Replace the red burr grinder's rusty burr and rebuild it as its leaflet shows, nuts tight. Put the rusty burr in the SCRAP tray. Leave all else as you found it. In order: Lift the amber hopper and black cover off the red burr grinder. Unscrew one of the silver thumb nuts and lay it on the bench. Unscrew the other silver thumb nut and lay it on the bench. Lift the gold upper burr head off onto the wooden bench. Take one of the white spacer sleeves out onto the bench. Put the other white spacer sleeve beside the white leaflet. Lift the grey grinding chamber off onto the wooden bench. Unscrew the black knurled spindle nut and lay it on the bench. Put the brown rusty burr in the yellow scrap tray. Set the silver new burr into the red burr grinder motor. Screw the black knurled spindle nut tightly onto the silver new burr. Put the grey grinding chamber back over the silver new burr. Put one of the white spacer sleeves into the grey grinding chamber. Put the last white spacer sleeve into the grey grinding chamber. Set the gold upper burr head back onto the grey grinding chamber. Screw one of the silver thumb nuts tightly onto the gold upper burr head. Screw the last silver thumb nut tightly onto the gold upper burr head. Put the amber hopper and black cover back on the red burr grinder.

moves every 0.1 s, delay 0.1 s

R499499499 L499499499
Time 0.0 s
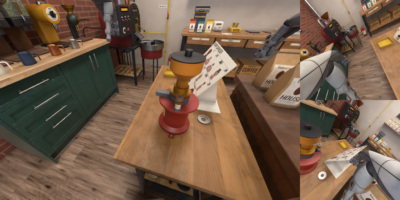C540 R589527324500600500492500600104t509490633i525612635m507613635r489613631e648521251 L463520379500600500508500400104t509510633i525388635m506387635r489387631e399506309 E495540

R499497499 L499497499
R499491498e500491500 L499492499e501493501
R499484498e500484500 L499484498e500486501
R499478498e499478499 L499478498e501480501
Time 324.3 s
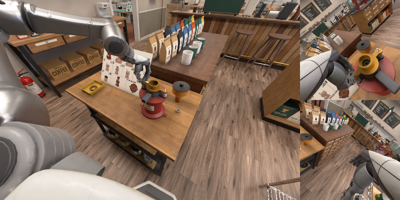C545 R625524268500600500542500591104t509490633i525612635m507613635r489613631e640519176 L491582370500600500428500431016t516465634i526432635m507434635r489453560e392510329 E525545

Lt500501500i500499500m500499500
L500499498
L500498498499492501500t500500499i500499500m500499500
L500497498499480501500i500499500m500499500
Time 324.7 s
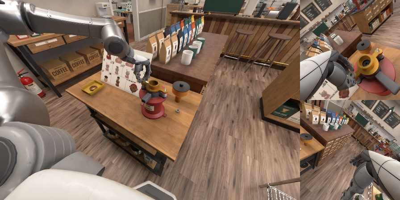C545 R625525268500600500542500591104t509490633i525612635m507613635r489613631e640519176 L491582370500600500430500429021t515468634i526430635m507432636r489453560e392510329 E525545

L500496499500466500500t499504500i500495500m500495500e521483508
L499495499500454500500m500495499r500502505e534477513
L499496500500446501500
L500497501501443502500i499500500m500499500r500501506
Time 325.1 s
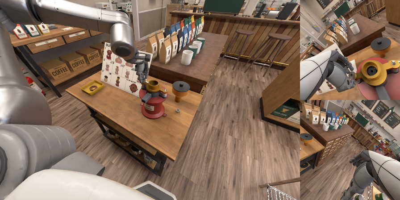C545 R625524268500600500542500591104t509490633i525612635m507613635r489613631e640519176 L491581370501600498488498401030t515472634i526426635m507426635r489455564e405502334 E525545

L501499501501442502500i500502500m500501500r500501506e563484524
L501499500501442502500r500501505
L499499500501442502500i500501500r500501504
L498499500500442502500e549503515
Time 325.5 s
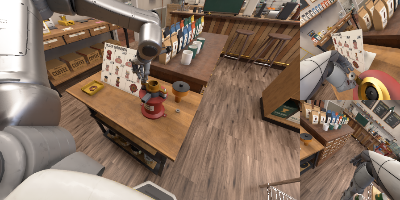C545 R625525268500600500542500591104t509490633i525612635m507613635r489613631e640519176 L491581371502600500568499427029t515472634i526427635m507427635r489456570e428498343 E525545

L498499500500442502500
L499500500500442502500e536504508
L499500500500442501500e528505506
L499498500500443501500
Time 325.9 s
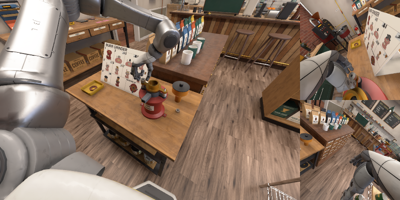C545 R625524268500600500542500591104t509490633i525612635m507613635r489613631e640519176 L491580371501600500600499494029t515472634i525427635m507427635r489456571e440499346 E525545

L497499500499442500500e505516509
L497500501500442500500
L497500501500443500500
L497500500499443500500
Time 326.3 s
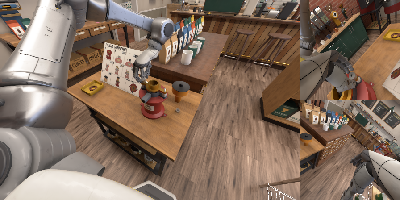C545 R625524268500600500542500591104t509490633i525612635m507613635r489613631e640519176 L491580371500600501569499572029t515472634i525427635m507427635r489456571e442504348 E525545

L496499499499442500500
L496499499500442500500
L497499499500442499500
L497499499499442499500
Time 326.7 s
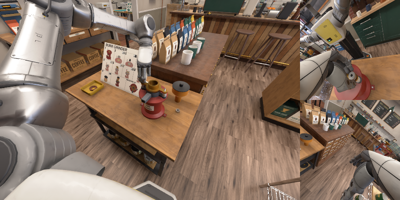C545 R625524268500600500542500591104t509490633i525612635m507613635r489613631e640519176 L491580371499600501490499599029t515472634i525427635m507427635r489456571e429509348 E525545

L497499499499442499500e453497480
L498499498500442499500
L498499498500442499500
L498499498500442499500e455502472
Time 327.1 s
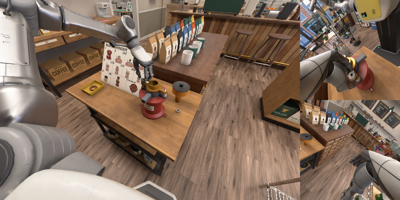C545 R625525268500600500542500591104t509490633i525612635m507613635r489613631e640519176 L491581371498600501417498556029t515472634i525427635m507427635r489456571e409508340 E525545

L499500498500447498500e463505476
L499503498501457498500e477502483
L500504498501471498500e487501490
L500502498500486499500e495501496
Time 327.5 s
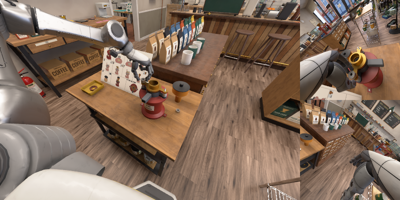C545 R625524268500600500542500591104t509490633i525612635m507613635r489613631e640519176 L491582371499600500401499488029t515472634i525427635m507427635r489456571e395508330 E525545

L499500499
hold
hold
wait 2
L499500498
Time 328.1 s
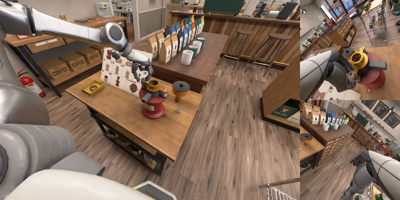C545 R625524268500600500542500591104t509490633i525612635m507613635r489613631e640519176 L490582371500600500402500481029t515472634i525427635m507427635r489456571e393508329 E525545

hold
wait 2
Lt500497500i500503500m500503500
Lt501496500i500505500m500505500
Lt501496500i500505500m500505500
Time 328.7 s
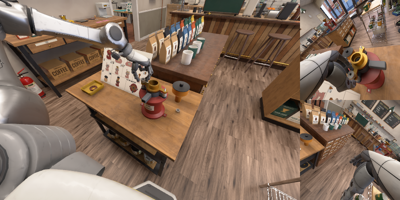C545 R625524268500600500542500591104t509490633i525612635m507613635r489613631e640519176 L490582370500600500402500481026t515471634i525428636m507428635r489456571e393508329 E525545

Lt501496500i500500499m500500499
Lt501497500i500499499m500499499
Lt500499500i500499500m500499500
Lt501491497i499508498m500507498r500500499
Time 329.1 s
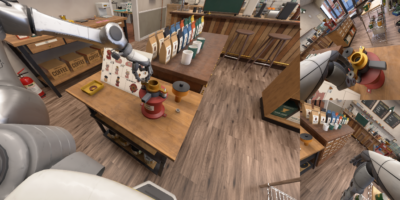C545 R625524268500600500542500591104t509490633i525612635m507613635r489613631e640519176 L490582370500600500402500481022t516467634i526429635m507429635r489456571e393508329 E525545

Lt502478492i498514497m499513496r500500497
Lt503468486i497519494m499518493
Lt503469486r500500497
L499499499500506500500t503469486i498518494r500500497
L499499499500519500500t503469487r500500497
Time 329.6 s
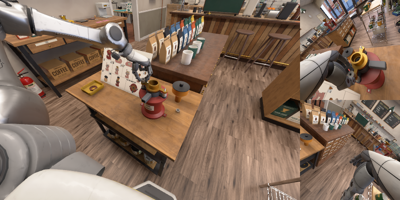C545 R625524268500600500542500591104t509490633i525612635m507613635r489613631e640519176 L490582370500600500402500481017t516464633i525431635m506432635r489456568e393508329 E525545

L500499499500534500500t503470487r500500497
L500499499500547500500t503469487r500499497
L501499499500554500500t503469486r500499497
L501499499500557500500t503469486r500499497e543509531
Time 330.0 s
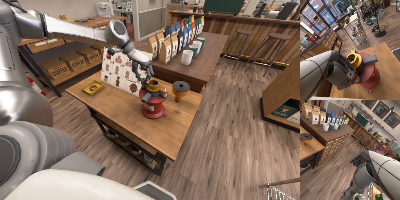C545 R625524268500600500542500591104t509490633i525612635m507613635r489613631e640519176 L490582371500600500404500528016t516464633i527432635m506432635r489456564e398513335 E525545

L501499499500557500500t503469486
L501499498500557501500t503469486r500499498
L500500498501557501500t503469486e552502522
L500499498501557501500t503468486r500499499
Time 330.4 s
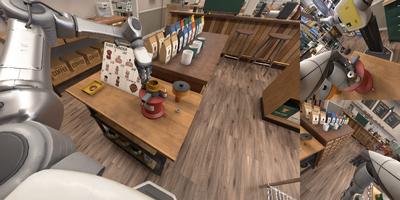C545 R625524268500600500542500591104t509490633i525612635m507613635r489613631e640519176 L491582371501600500459501591016t516465634i527433635m506433635r489455561e416517347 E525545

L500499498501558502500t503468486
L500499498502557502500t503468486e540493507
L500499498502557501500t503467485e538479500
L499499498501557501500t503467485e534469494
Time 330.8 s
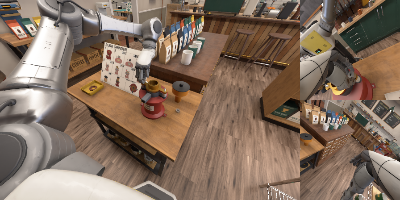C545 R625525268500600500542500591104t509490633i525612635m507613635r489613631e640519176 L491582370502600499552499585016t516465634i527433635m506433635r489454560e437513351 E525545

L499499498502557502500t503467486e525471491
L499499499502558501500t503468486m500513494e516470488
L499499499501558500500t503468486
L498499499501557500500t503468486i496516494e494480489
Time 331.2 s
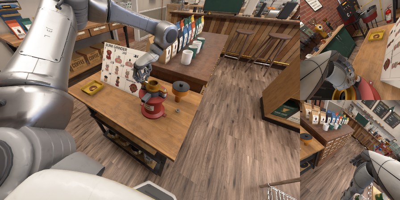C545 R625525268500600500542500591104t509490633i525612635m507613635r489613631e640519176 L491582370501600499597499525016t516465634i527433635m507433635r489454560e443503348 E525545

L498499499502558500500t503468486
L498499499502558500500t503468486
L499499499501558499500t503468486
L498499500501557499500t503468486m499514493
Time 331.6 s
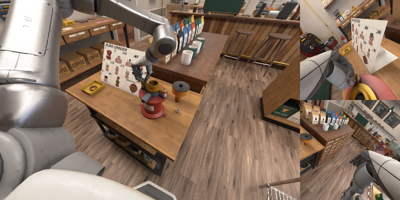C545 R625525268500600500542500591104t509490633i525612635m507613635r489613631e640519176 L491583370500600499582500442016t516465634i526432635m507432635r489454560e435496343 E525545

L498499500501557499500t503468486
L499499499501557499500t503468486
L499499499500557498500t503468486
L498499499500557498500t503468486e445519477
